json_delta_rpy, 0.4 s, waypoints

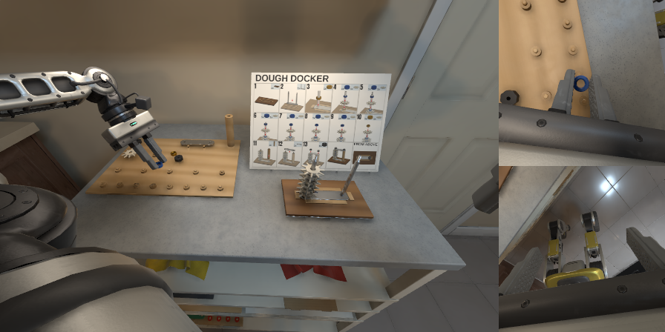R 319 -121 288, 0 0 -100, 0 -100 0, 110. L 288 473 101, 9 -49 -87, -99 -17 0, 20. Base. Head 35 40. Camera 110 49 413, 63 44 -64, 57 -82 0

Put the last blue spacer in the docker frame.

{"right": {"position": {"x": 0.1, "y": 0.0, "z": 0.0}}, "left": {"position": {"x": 70.9, "y": -125.7, "z": 32.8}, "rotation": {"roll": -0.4, "pitch": -0.2, "yaw": -0.3}, "grip": 0.11}}
